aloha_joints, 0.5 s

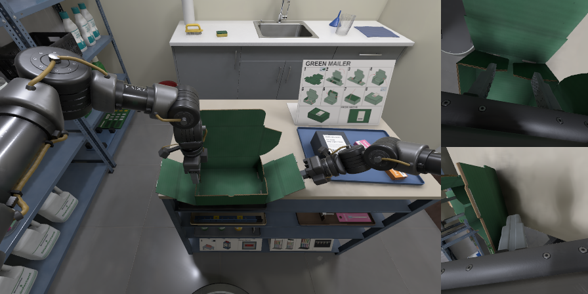R joints 74 56 -106 93 -27 27 -47, 506 -255 930, 7 77 -64, 0 -64 -77, 0. L joints 96 9 -115 94 -65 4 84, 513 84 962, 1 -1 -100, 100 0 1, 60. Torso joints 830. Base. Head 0 48. Camera 126 0 1525, 67 0 -74, 0 -100 0
[1.671, 0.161, -2.009, 1.635, -1.134, 0.066, 1.470, 0.54, 1.284, 0.983, -1.843, 1.626, -0.466, 0.474, -0.824, 0.00, 0.830, 0.000, 0.000, 0.000, -0.001, 0.839]

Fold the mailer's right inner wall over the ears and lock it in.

[1.651, 0.133, -2.017, 1.606, -1.128, 0.051, 1.470, 0.63, 1.286, 0.979, -1.843, 1.621, -0.469, 0.477, -0.822, 0.00, 0.829, 0.000, 0.000, 0.000, -0.001, 0.838]
